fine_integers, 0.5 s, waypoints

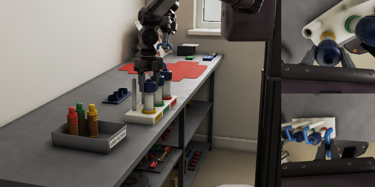R 381 -157 252, 12 39 -91, -27 -87 -41, 11. L 443 173 139, 0 0 -100, -81 -59 0, 57. Base. Camera 375 1831 582, 6 -96 -27, -100 -6 -1
38065,-15712,25185,-26920,4137,-896,1074,44276,17309,13863,28008,-14155,-27,5696,0,0,0

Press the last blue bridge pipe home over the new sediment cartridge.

38055,-15681,25195,-26921,4136,-899,0,44310,17273,13908,27680,-14780,-45,7186,-7,-11,-1
